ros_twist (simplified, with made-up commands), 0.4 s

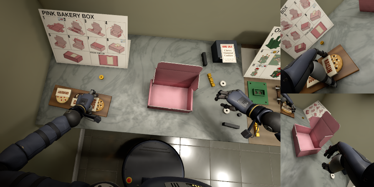R 454 -210 170, 19 18 -97, 71 66 26, 22, tips 15 28 125, 24 65 125, 6 65 125, -10 40 66, -21 40 59. L 407 415 26, 0 0 -100, -100 8 0, 96, tips 15 10 124, 23 -102 125, 6 -104 125, -10 -40 66, -22 -39 59. Base. Camera 245 155 947, 26 1 -97, 10 -100 1

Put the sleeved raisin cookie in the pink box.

right_twist: {linear: {x: 0.000, y: 0.000, z: 0.000}, angular: {x: 0.00, y: 0.00, z: 0.00}}
right_gripper: {position: 0.021}
right_thumb: {thumb_x: 0.000, thumb_y: 0.000, thumb_z: 0.000}
right_index: {index_x: 0.000, index_y: 0.000, index_z: 0.000}
right_middle: {middle_x: 0.000, middle_y: 0.000, middle_z: 0.000}
right_ring: {ring_x: 0.000, ring_y: 0.000, ring_z: 0.000}
right_little: {little_x: 0.000, little_y: 0.000, little_z: 0.000}
left_twist: {linear: {x: 0.000, y: 0.000, z: -0.001}, angular: {x: 0.00, y: 0.00, z: 0.00}}
left_gripper: {position: 0.087}
left_thumb: {thumb_x: 0.000, thumb_y: -0.018, thumb_z: 0.002}
left_index: {index_x: 0.000, index_y: 0.011, index_z: 0.001}
left_middle: {middle_x: 0.001, middle_y: 0.014, middle_z: 0.000}
left_ring: {ring_x: 0.000, ring_y: 0.000, ring_z: 0.000}
left_little: {little_x: 0.000, little_y: 0.000, little_z: 0.000}
cmd_vel: {linear: {x: 0.000, y: 0.000}, angular: {z: 0.000}}
